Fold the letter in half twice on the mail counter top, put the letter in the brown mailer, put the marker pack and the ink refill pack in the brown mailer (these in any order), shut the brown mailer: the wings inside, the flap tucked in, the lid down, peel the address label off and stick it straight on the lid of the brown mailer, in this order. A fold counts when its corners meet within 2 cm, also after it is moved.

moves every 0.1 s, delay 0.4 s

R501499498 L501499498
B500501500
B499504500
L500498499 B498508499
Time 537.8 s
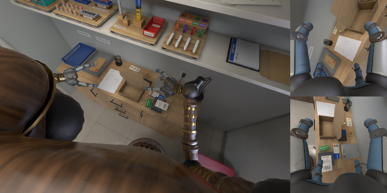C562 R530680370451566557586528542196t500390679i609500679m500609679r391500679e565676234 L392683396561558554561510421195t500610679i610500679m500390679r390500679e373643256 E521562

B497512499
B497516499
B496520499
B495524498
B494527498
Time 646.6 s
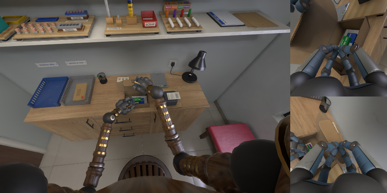C554 R489672409455549574585500552007t500487679i513500679m500513679r482500682e554677267 L474709389544543578587500451009t500515680i512500679m500486680r490501679e433676230 E495555

R544522512505479508500r501501500 Lr458500510
R546522513505478508500r500501500
R546522513505478507500e487486558
R542520512505479507500r501500500
R536518510504481506500
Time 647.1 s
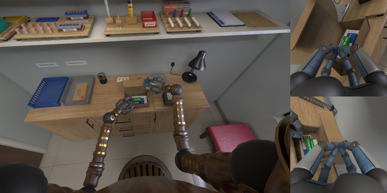C554 R506676412431539560566503575007t500487679i513500679m500513679r487500679e557676270 L474708389544543579587500451008t500514680i512500679m500486680r489500679e433676230 E495555

R534516509504483505500
R525510506503488503500r501500499 Lr457499511
R514504503501493501500
R505501501
hold
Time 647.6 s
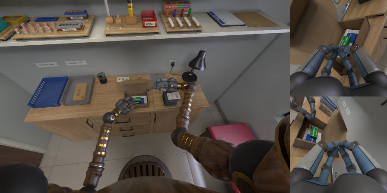C554 R530688417407522529530501595007t500487679i513500679m500513679r487500680e554668298 L474708389544544578587500451008t500514680i512500679m500486680r489501678e433676230 E495555

hold
hold
Lr456500511
R499500500
R497501500
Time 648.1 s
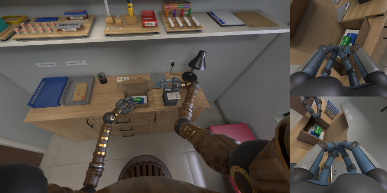C555 R536690418404519520521500598007t500487679i513500679m500513679r487500679e559662310 L473708388544543578587500451008t500514679i512500679m500486680r489500678e433676230 E495555

hold
R499500500
hold
hold
R493506520 Lr455500511
R487513538
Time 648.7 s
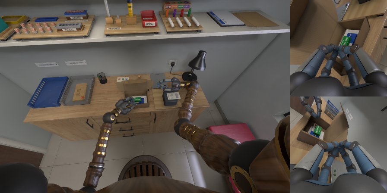C554 R535690418404519521521500598007t500487679i513500679m500513679r487500679e559662310 L473708388544543578587500451008t500514679i512500679m500486680r489500678e433676230 E495555

R481512534
R479508517
R483505494499502496500 Lr455499511
R489503476499504492500
R489504468498507489500
R484506468496508487500
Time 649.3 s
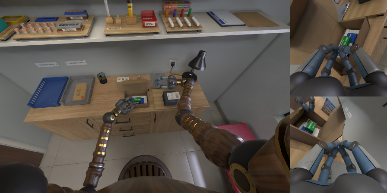C555 R529694430404518520520500598007t500487679i513500679m500513679r487500679e561654322 L473708388544544578587500451008t500514680i512500679m500486680r489500679e432676229 E495555

R478509472494509484500t500498501
R474511477493511482500t500498501
R471512482493513483500t500498501
R470513486494514485500t500498501 Lr455500512
R470510492496518490500t500498501
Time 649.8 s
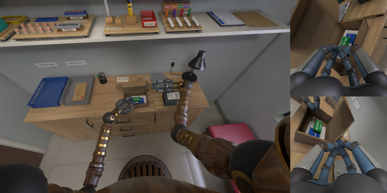C554 R524697420410534527529500596005t500489678i513501679m500513679r487501679e553666302 L473708389544543578587501451008t500514679i512500679m500486680r488499679e432676230 E495555

R471506497498524496500
R472503502500527499500i500499500 Lr457500510
R474501507500527500500t500501500 Lr458500509
R477500513501525500500i500498500
R480501517501523500500 Lr459500509
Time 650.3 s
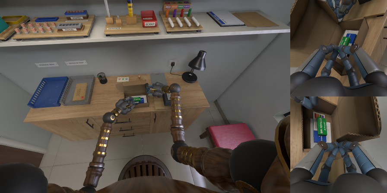C554 R509705413436562545557500582007t500487679i512501679m500513679r487500679e552674280 L474708389544543579587500451007t500514679i512500679m500487680r486500681e433676230 E495555

R486501514501516500500
R493500507501507500500
Lr458500510
hold
Ri501499501 Lr459499510
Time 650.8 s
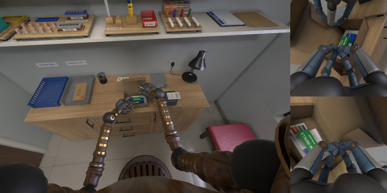C554 R499705419460562567586500551006t500487679i512500679m500513679r487500679e552676272 L474708389544543579587500451007t500514679i512500679m500487680r488500680e433676230 E495555

Ri502499501
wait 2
Lr460499509
hold
Lr460499510
Ri503499501
Lr459499511
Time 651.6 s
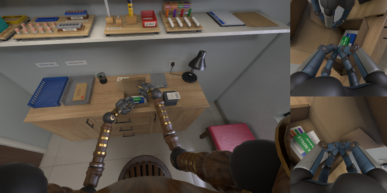C554 R498705420464562570589500546006t500487680i511500678m500513679r487500679e551676272 L474708389544543578587500451007t500513679i512500679m500487680r489500679e433676230 E495555

hold
R503499496500496500500
R508499491500490500500i503499502 Lr459499511
R515500487500483500500i501500501
R520500485500477500500
R528499487499472500500i499500500
R537499493499470500500i499500500 Lr459499511
R538498498500474501500
R524498500500483501500
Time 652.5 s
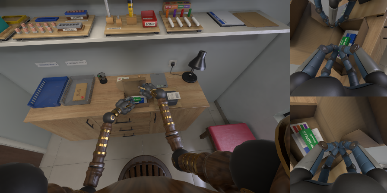C554 R501705417455562564582499558006t500487680i513500679m500513679r487500679e553676271 L474708389544543578587500451007t500513679i512500679m500487680r488500679e433676230 E495555

R510498499499492500500
R503499499
hold
hold
hold
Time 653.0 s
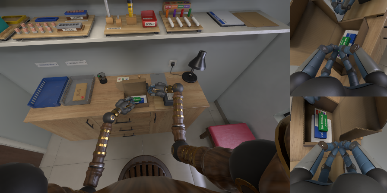C554 R516704412431561539549499587006t500487680i513500680m500513679r487500679e553673282 L473708389544544578587500451007t500513679i512500679m500487680r488500679e433676230 E495555

R502498479501504501500
R504496459502508502500 L500513497
R502495451502509503500 L500508496
R496494455502509504500 L500501496e495499498
R483497467504511505500 L497491498
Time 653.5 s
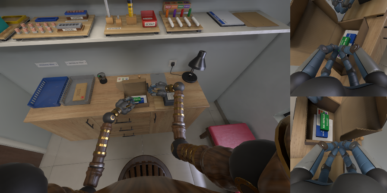C555 R517704411431561538548500588006t500487680i513500680m500513679r487500679e553673283 L474708389544543578587500451007t500513679i512500679m500487680r488500679e433676230 E495555

R468500481506513507500e529498457 L493483501r468499507
R461502490507513508500 L482483506502505498500r479498504
R462503496507511508500 L472486510504512496500r491498501
R465505498506510506500 L466488513505515495500r517500496
R476508498504507504500 L463489516505516495500r528501493
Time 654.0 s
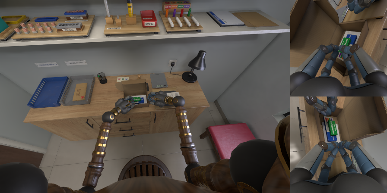C554 R513702391436555554564499577006t500487680i513500680m500513679r487500679e567677253 L473704388545543578587500450007t500513679i512500679m500487680r467501686e432676230 E495555

R487511498 L461490517504516496500r530501492
R495513499501501501500 L462490517504516496500r520501493
R498514499 L464491516504515496500r511500496
R500515498 L464492516503515496500
R500514498 L464493516503515496500r502500499
